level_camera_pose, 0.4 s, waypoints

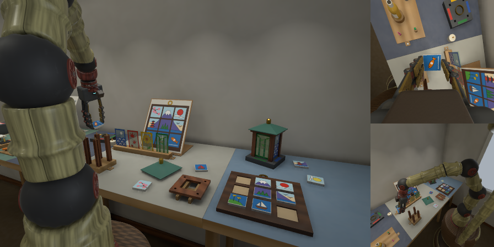R -432 202 888, -10 96 28, 59 -17 79, 51. Base. Camera 1210, 0 24 97, 100 2 0
R392551472490596528559483579051 B500500500

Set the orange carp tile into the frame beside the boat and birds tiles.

R408541465490590543579481558042
